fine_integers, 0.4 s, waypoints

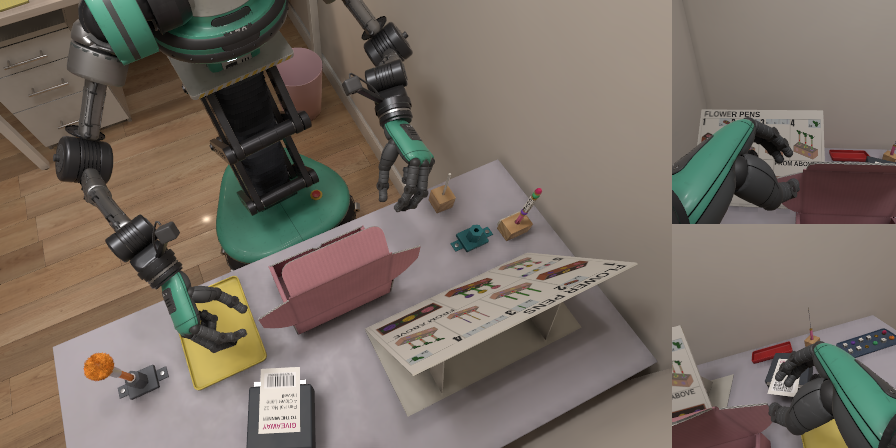R 645 -271 210, 40 66 -64, 85 -53 -1, 28, tips 15 25 124, 24 68 125, 6 69 125, -10 40 66, -21 39 60. L 615 65 280, 42 -57 -70, -91 -25 -35, 28, tips 15 -25 124, 24 -68 125, 6 -68 125, -10 -40 66, -21 -39 60. Camera 924 -206 950, -42 21 -88, 51 86 -4
64461,-27125,21020,-22053,-12157,-10224,2787,1472,2536,12414,2366,6790,12527,608,6856,12502,-988,4010,6597,-2139,3920,5981,61501,6462,28002,20726,-18197,11265,2778,1483,-2540,12439,2374,-6817,12540,584,-6819,12538,-985,-4010,6618,-2149,-3883,5969

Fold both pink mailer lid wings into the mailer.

64683,-26079,20031,-22058,-12077,-10272,2793,1489,2529,12411,2363,6797,12525,605,6863,12498,-989,4010,6580,-2108,3921,6030,67632,11258,21720,20078,-14406,9877,2737,1499,-2568,12434,2402,-6755,12532,582,-6825,12535,-999,-4063,6574,-2089,-3892,5893
